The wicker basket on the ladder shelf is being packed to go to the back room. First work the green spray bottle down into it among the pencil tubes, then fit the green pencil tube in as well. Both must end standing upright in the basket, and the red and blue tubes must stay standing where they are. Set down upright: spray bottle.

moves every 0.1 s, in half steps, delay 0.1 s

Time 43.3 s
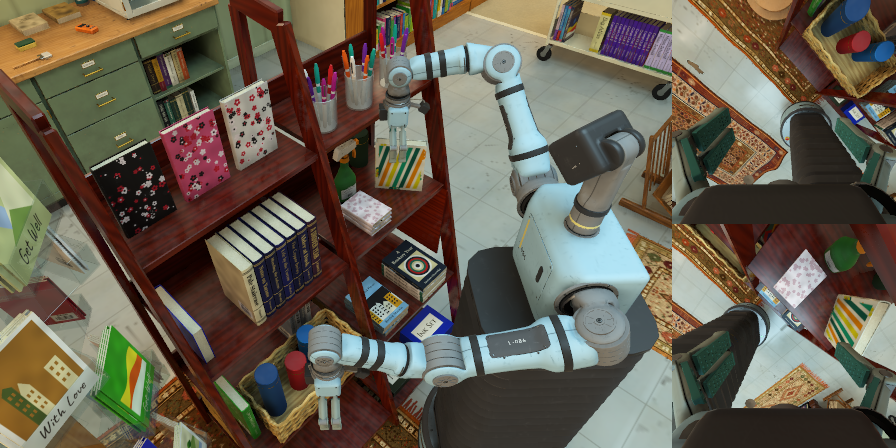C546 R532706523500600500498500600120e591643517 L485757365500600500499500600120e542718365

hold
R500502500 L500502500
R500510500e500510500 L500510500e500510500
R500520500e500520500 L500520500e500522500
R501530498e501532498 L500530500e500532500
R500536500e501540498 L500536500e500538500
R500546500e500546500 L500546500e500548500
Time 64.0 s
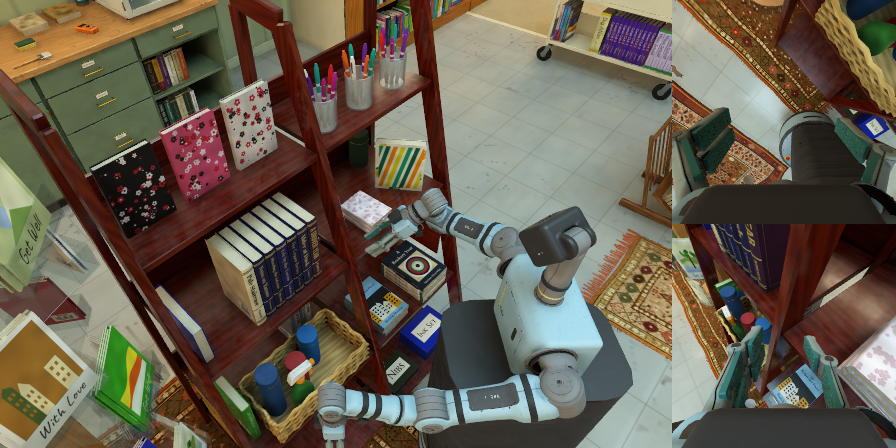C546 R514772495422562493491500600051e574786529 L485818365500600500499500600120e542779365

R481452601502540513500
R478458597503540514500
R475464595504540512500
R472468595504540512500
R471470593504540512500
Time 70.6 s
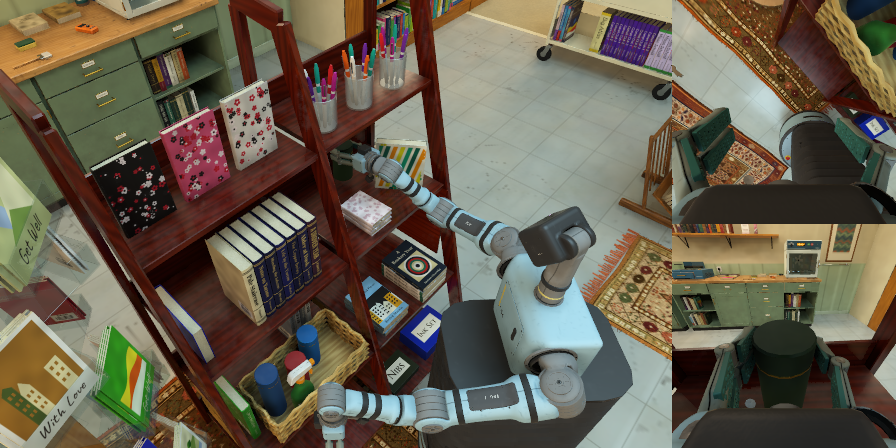C546 R493751580433516572573500568069e577782533 L485819365500600500499500600120e542779365

R500522469498466499500
R501524475499472497500
R503528480499478497500
R503528488498486499500
R501518494
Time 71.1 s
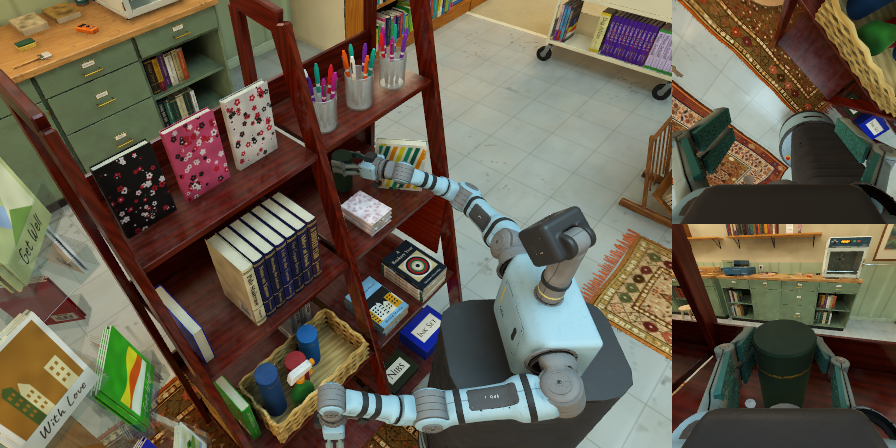C546 R493757573416516552552500585069e596774542 L485818365500600500499500600120e542779365

R501508498499496497516
hold
hold
hold
R502498501498502499500
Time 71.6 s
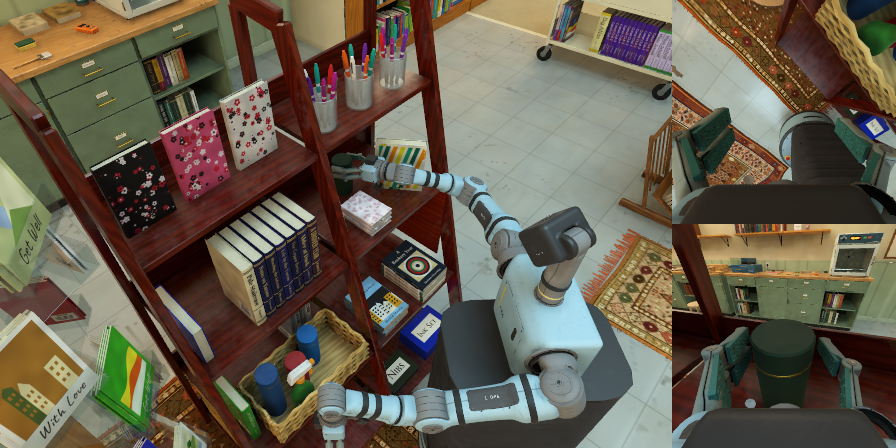C546 R493760572414517548549500587085e599771544 L485818365500600500499500600120e542779365

R501500503494502491500
R498502503488502481500
R493502503485500474500
R493502500484500472500
R493502500484500472500
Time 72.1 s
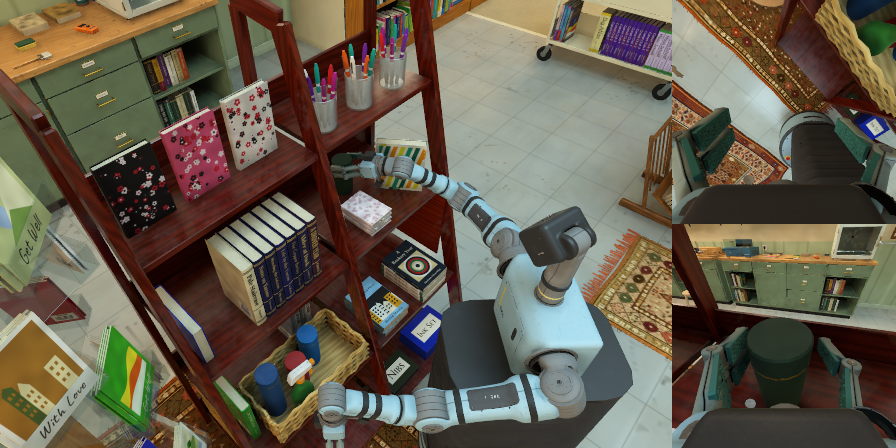C546 R493760573417531547550500587085e590775541 L485818365500600500499500600120e542779366

R495502501484500472500
R495502501484502472500
R496502500484502472500
R496500500487502476500
R498500499489502479500
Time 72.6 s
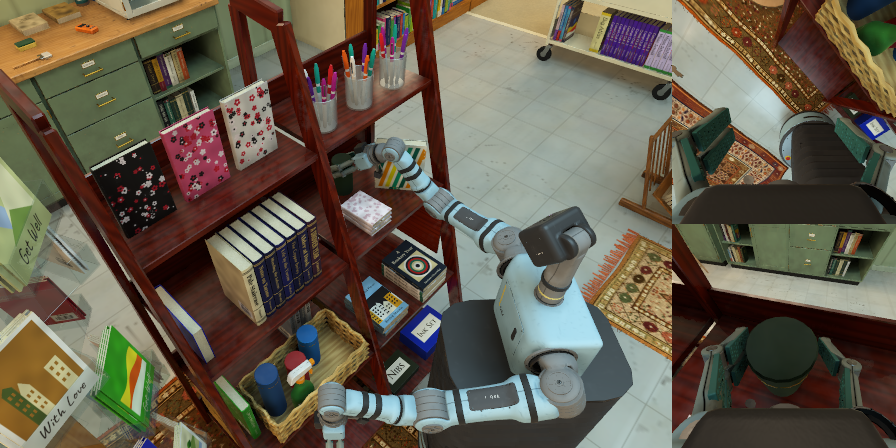C546 R491761574428557540549501587085e570771531 L485818365500600500499500600120e542779365

hold
R502500501499502495500
hold
R502500501500502500470
hold
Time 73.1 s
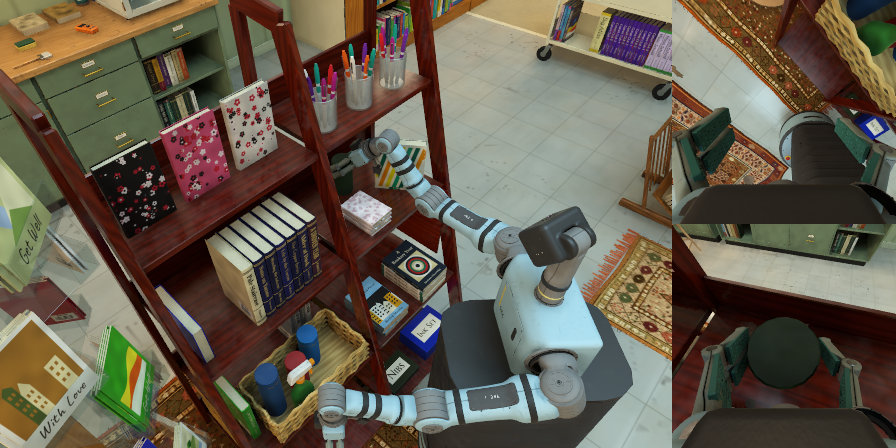C546 R491761573434566537549500587085e564765528 L485818365500600500499500600120e542779365

hold
hold
R499498502
R499490502
R500480500
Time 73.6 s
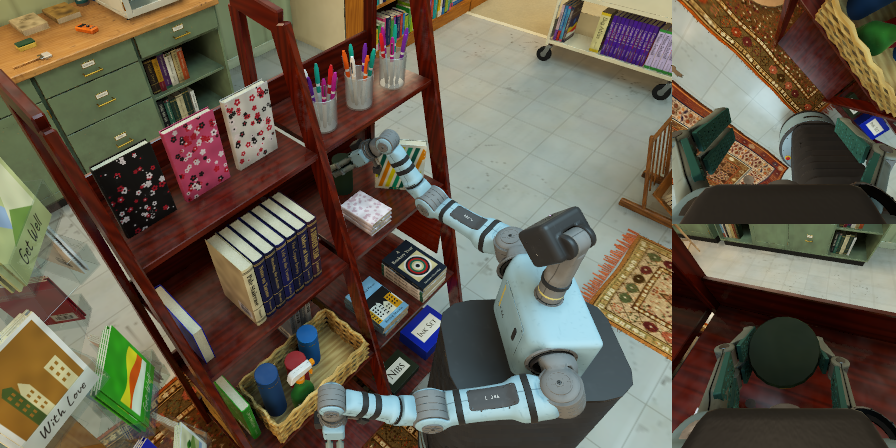C546 R491761574434566537550500587069e564765528 L485818365500600500499500600120e542779365

R501472498
R502470497
R502478497
hold
hold
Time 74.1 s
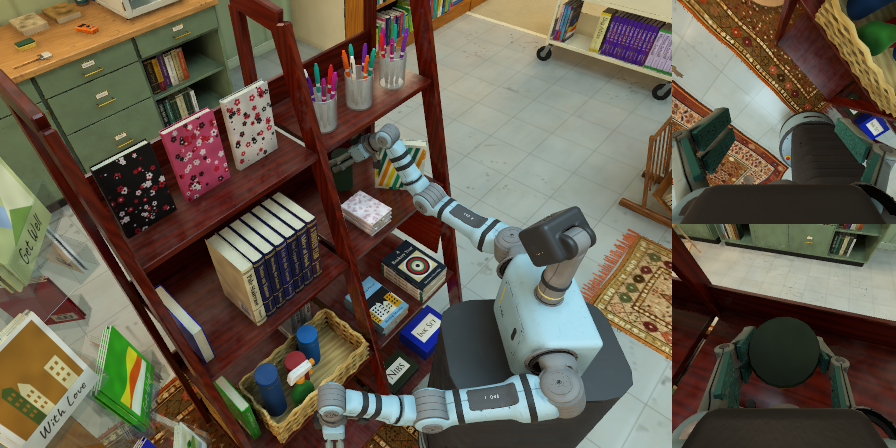C546 R491755573435566537550500587069e562761526 L485818365500600500499500600120e542779365

hold
hold
R507478481505492508500
R513456459508484514500
R521442438508474517500
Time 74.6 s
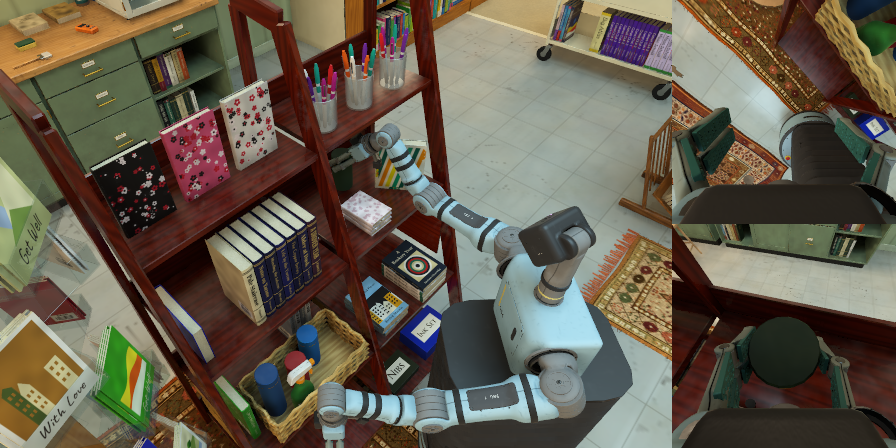C546 R491754572433564537548500588069e562762527 L485819365500600500499500600120e542779365

R527440425505466515500 L501498498
R532446414504462512500
R534452406501460510500
R538462399500458504500
R540472396499458502500
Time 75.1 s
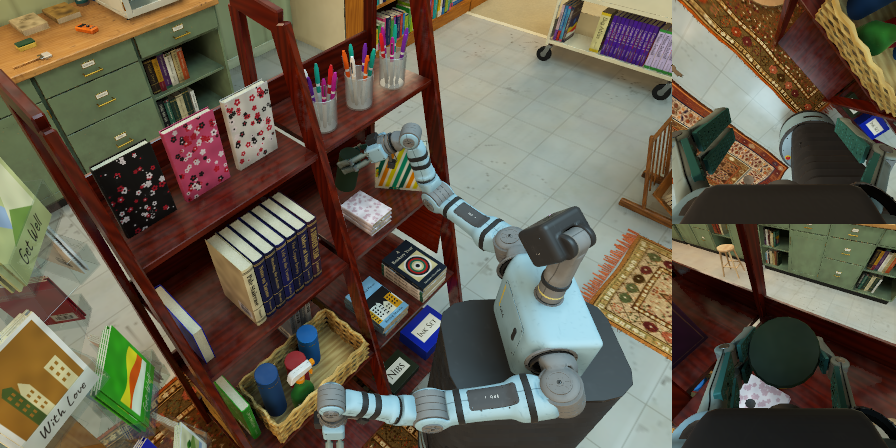C546 R498740553417552520523499597069e570764533 L485818365500600500499500600120e542779365

R543482391498458499500
R543494388498460496500
R543504388499464495500
R539514390500466493500
R536524391500468493500
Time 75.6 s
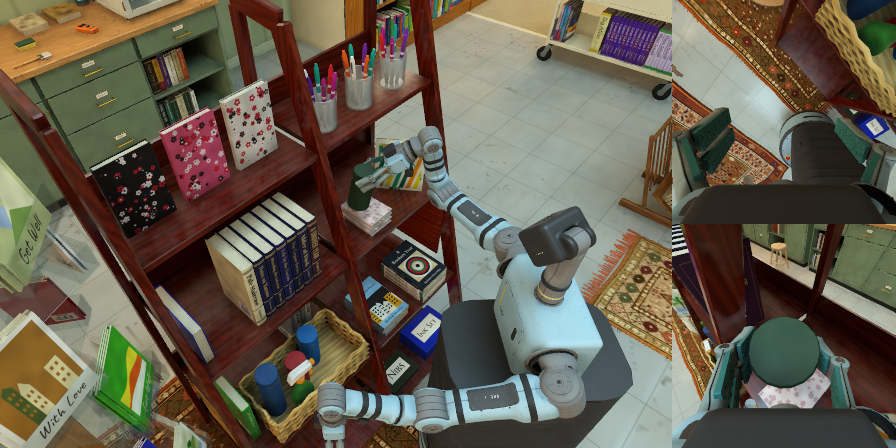C546 R509737525415553493491499600069e574764535 L485818365500600500499500600120e542779365

R532532393500470493500
R529542396500472493500
R523550397500472493500
R514562401500474493500
R506572410500476493500
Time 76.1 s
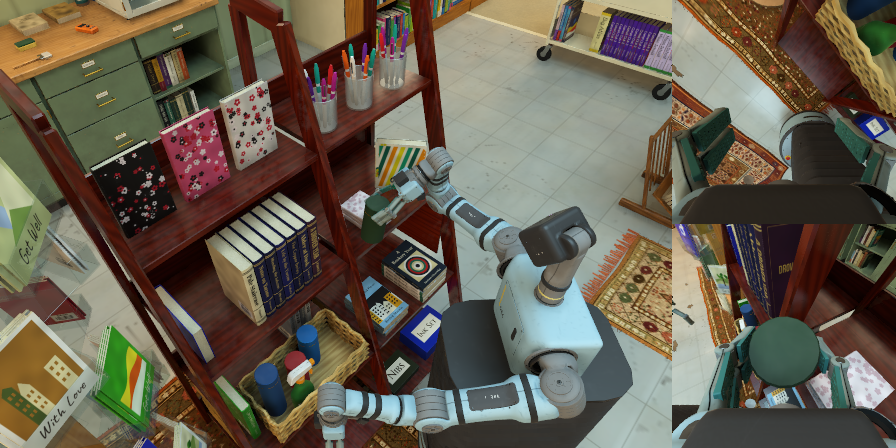C546 R517746498421556474468499595069e573769534 L485818365500600500499500600120e542779365

R496582418500480496500
R488588427500484496500
R486594435500486496500
R486596442500488496500
R489600444500490496500
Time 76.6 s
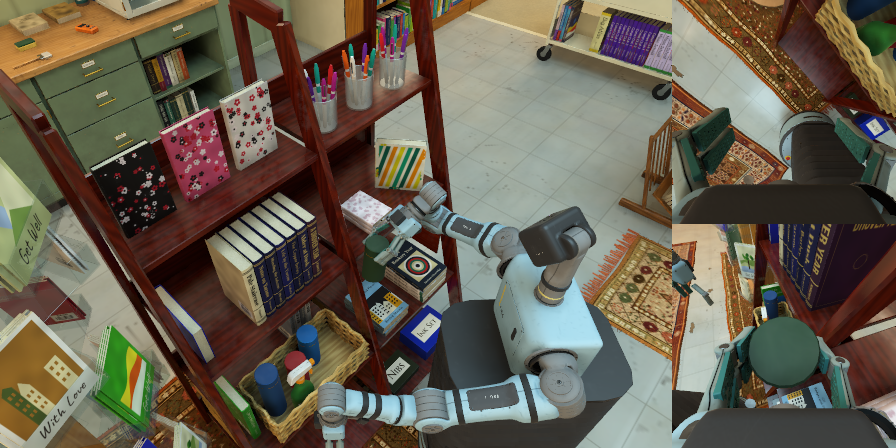C546 R515768477428559463454500589069e569786525 L485818365500600500499500600120e542779365

R495602447501494494500
R502602450503496495500
R508604449504498493500
R506602452505504491500
R498602454504510490500
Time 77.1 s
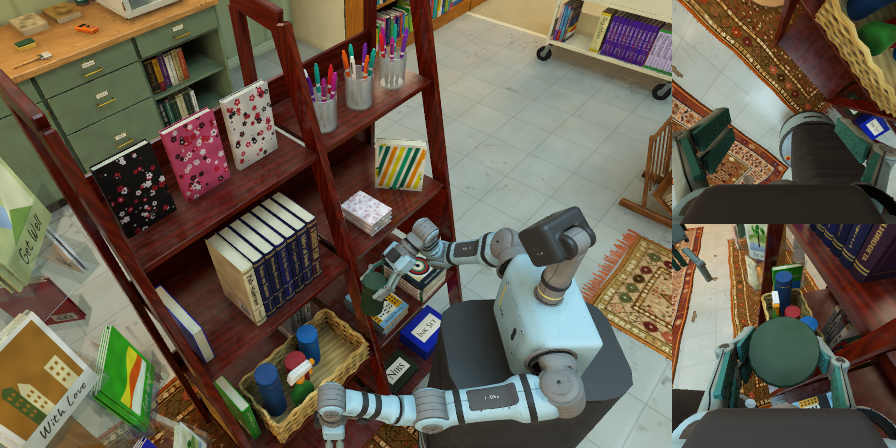C546 R514794464432562460449500586069e574812506 L485818365500600500499500600120e542779365

R470594465502520492500
R441584478501530494500
R420568493502534497500
R411558504503536499500
R414548511503532502500
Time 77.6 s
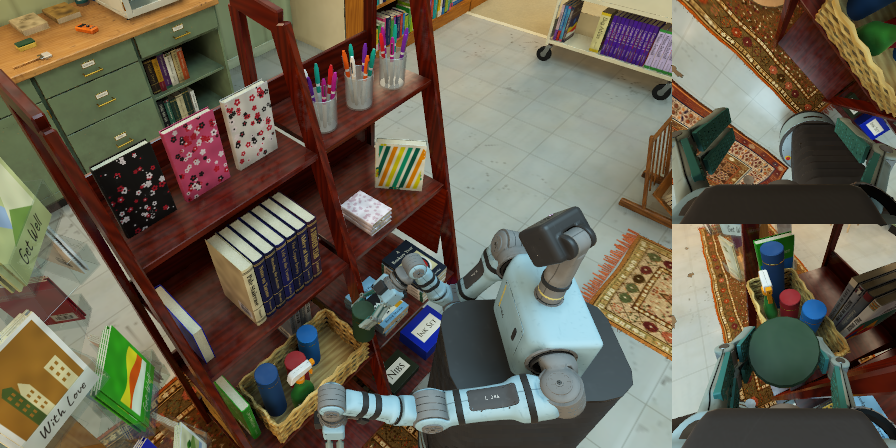C546 R502817456430566474466501594069e581825472 L485818365500600500499500600120e542779365

R423542511502528504500
R440538510500522504500
R458534507500516504500
R481520505
R496506500
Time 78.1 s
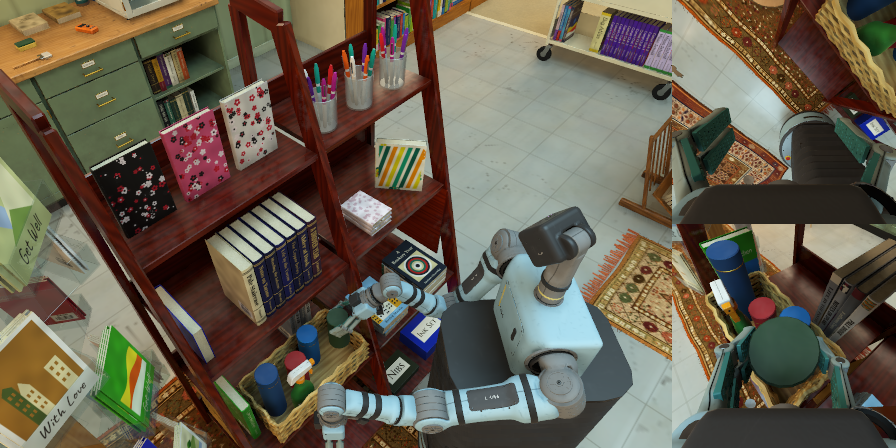C546 R483829459425565490487500599069e578823464 L485818365500600500499500600120e542779365

hold
hold
R495522501500502500500
R489548503
R486568503500504500500
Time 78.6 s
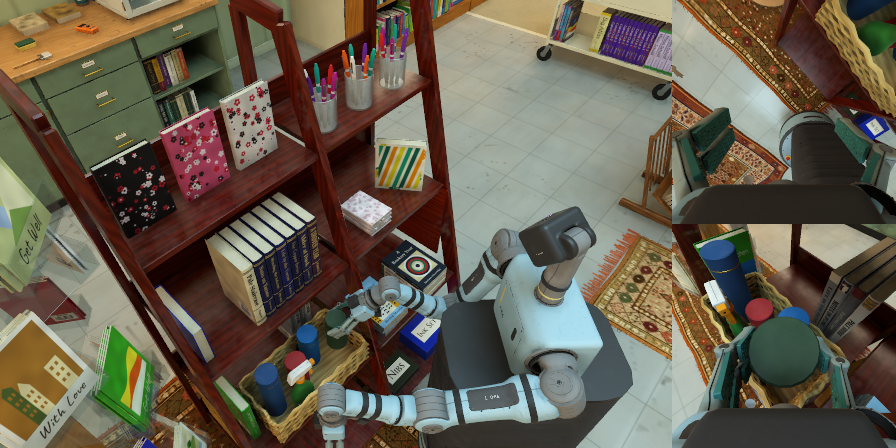C546 R482831459425565492489500599069e578823463 L485818365500600500499500600120e542779365

R486574503500504500500
R489572503499504502500
R493568503499504502500
R496560502500504500500
R497554501
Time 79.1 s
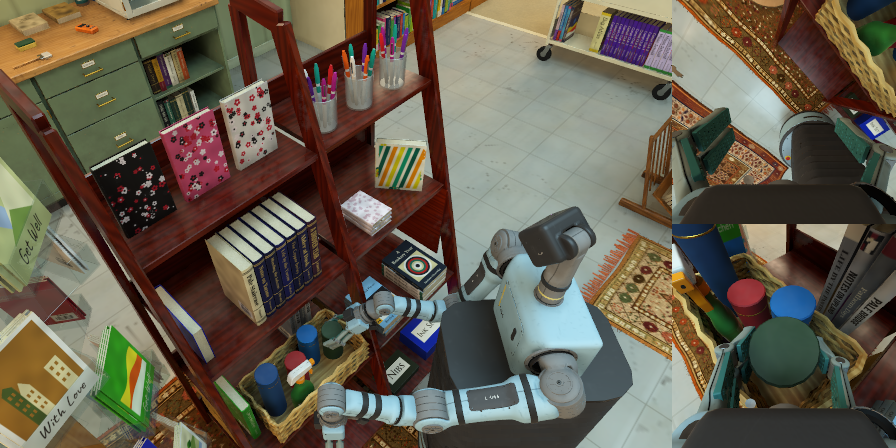C546 R478850460424564494492500600069e581825465 L485818365500600500499500600120e542779365

R500546500500502500500
R500540500
R502532501
R502526501
R502514501
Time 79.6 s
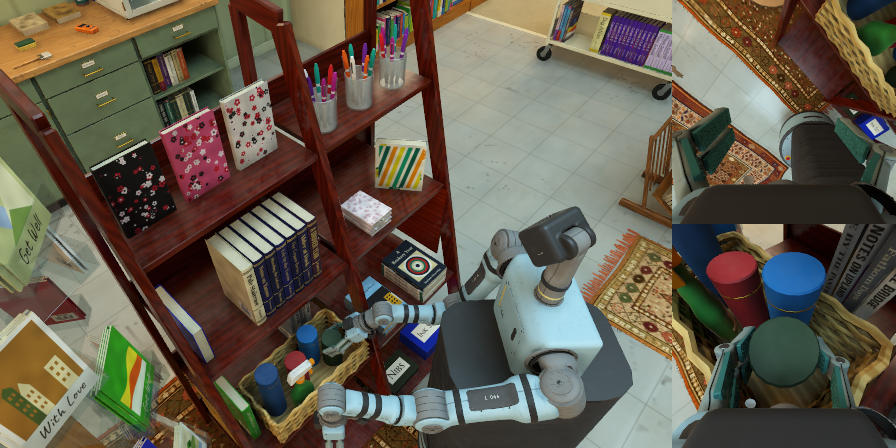C546 R478862460424564495494500600069e582825465 L485818365500600500499500600120e542779365

hold
hold
R501504498501500498512
hold
R500500500
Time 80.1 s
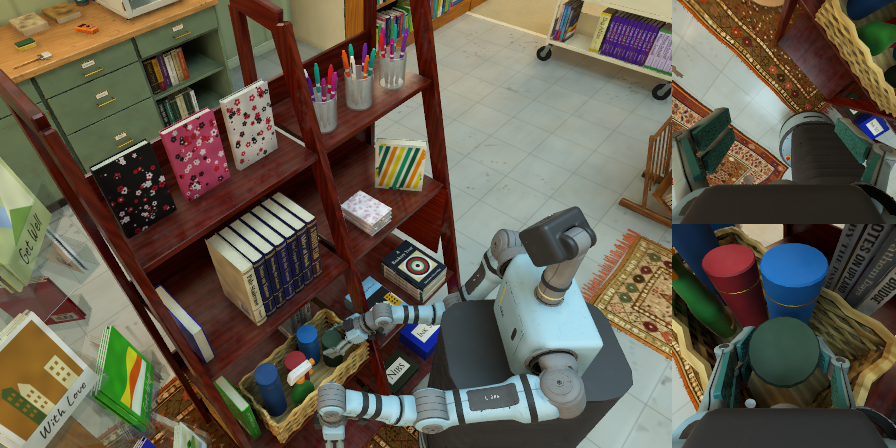C546 R478864460424565495494500600072e582825465 L485818365500600500499500600120e542779365

hold
R500488500
R500468500
R503442495501498498500
R506422487500494496500
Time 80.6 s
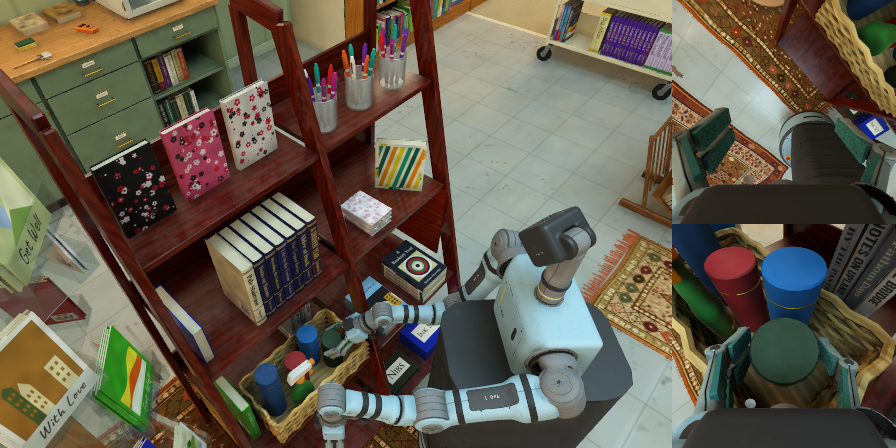C546 R478861460424565495494500600081e582825465 L485818365500600500499500600120e542779365

R507410476500488488500
R507406462502478482500
R515408453505474477500
R525416455505474477500
R536438475504482482500
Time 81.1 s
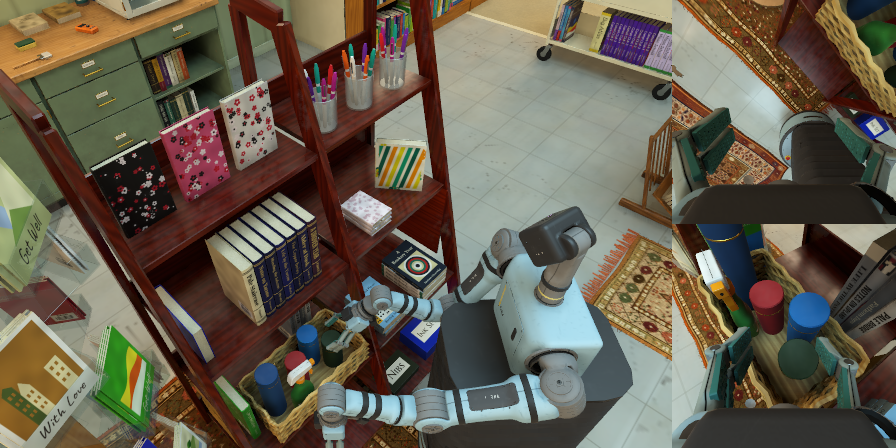C546 R481839453433573487480499598081e575821461 L485818365500600500499500600120e542779365

R547466500501494491500
R538488514
R519498511
hold
hold
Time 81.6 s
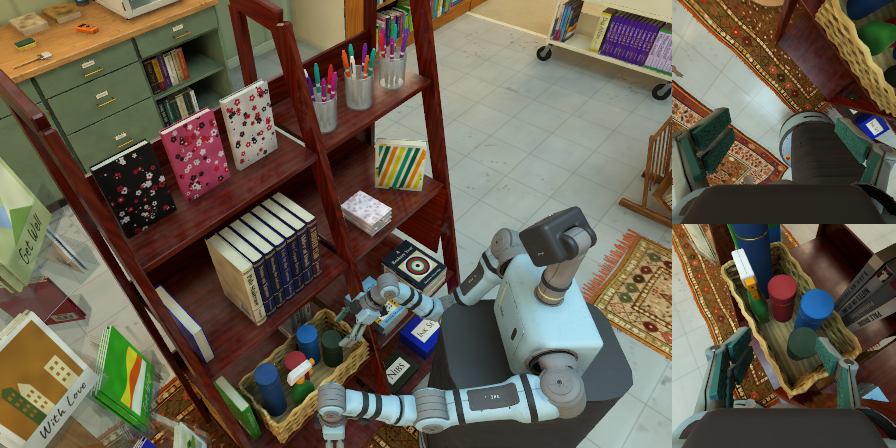C546 R490830451439578484474500596081e574820460 L485818365500600500499500600120e542779365

hold
hold
hold
hold
hold
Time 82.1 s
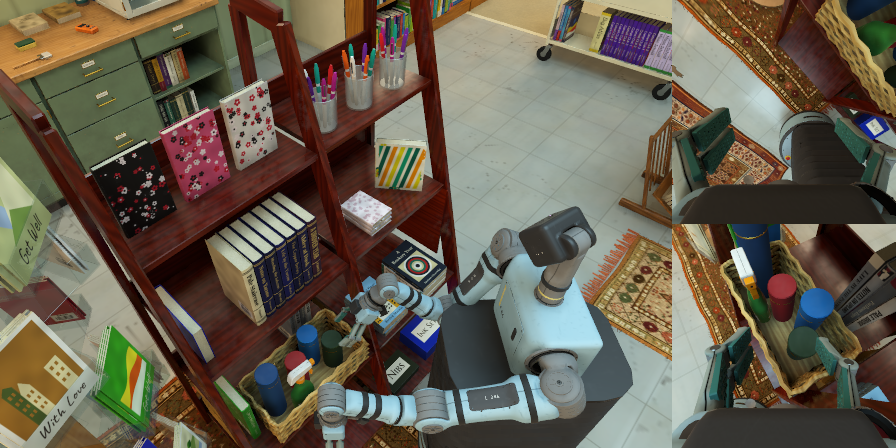C546 R490830451440578484474500596081e574820460 L485818365500600500499500600120e542779365

hold
hold
hold
hold
hold
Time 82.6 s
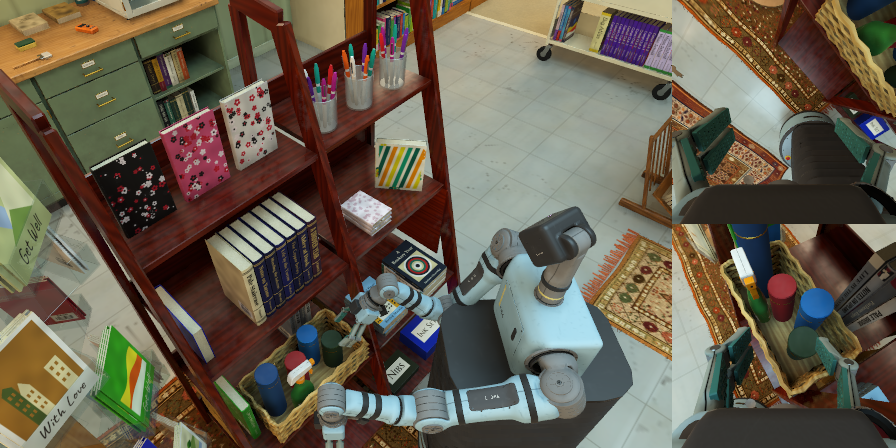C546 R490830451440578484474500596081e574820460 L485818365500600500499500600120e542779365

done
